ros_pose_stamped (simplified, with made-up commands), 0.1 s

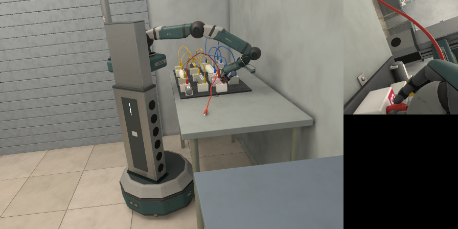R 241 -451 883, 16 48 -86, -72 66 23, 2, tips 14 35 123, 17 61 125, 6 43 69. Base. Camera -1233 -1172 1371, 72 57 -39, 58 -81 -10
pose: {position: {x: 0.2409, y: -0.4513, z: 0.8829}, orientation: {x: -0.362, y: 0.895, z: 0.198, w: 0.170}}
gripper: {position: 0.0024}
thumb: {thumb_x: 0.0136, thumb_y: 0.0348, thumb_z: 0.1235}
index: {index_x: 0.0168, index_y: 0.0609, index_z: 0.1249}
middle: {middle_x: 0.0061, middle_y: 0.0435, middle_z: 0.0690}
base: {forward: 0.0000, left: 0.0000, turn_left: 0.000}

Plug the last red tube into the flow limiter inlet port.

pose: {position: {x: 0.2415, y: -0.4509, z: 0.8827}, orientation: {x: -0.363, y: 0.895, z: 0.198, w: 0.170}}
gripper: {position: 0.0172}
thumb: {thumb_x: 0.0156, thumb_y: 0.0238, thumb_z: 0.1245}
index: {index_x: 0.0138, index_y: 0.0699, index_z: 0.1249}
middle: {middle_x: 0.0061, middle_y: 0.0435, middle_z: 0.0710}
base: {forward: 0.0000, left: 0.0000, turn_left: -0.001}
